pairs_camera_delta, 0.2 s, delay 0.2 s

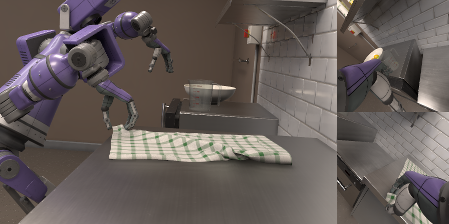R -147 39 1137, -5 99 14, 98 2 19, 34, tips 15 22 124, 21 71 125, 4 72 125, -12 72 122. L -32 -183 1682, -6 99 15, -75 6 -66, 96, tips 15 12 123, 21 -106 124, 4 -106 125, -13 -107 122. Camera 1144, 6 -99 -15

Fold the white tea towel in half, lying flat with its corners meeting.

R: position x=-8 y=-25 z=-4 rotation rx=+0.1 ry=-0.1 rz=+0.1 grip=+15 thumb thumb_x=+0 thumb_y=-8 thumb_z=+0 index index_x=+0 index_y=+9 index_z=+0 middle middle_x=+0 middle_y=+7 middle_z=+0 ring ring_x=+0 ring_y=+8 ring_z=+0 | L: position x=+0 y=+0 z=+0
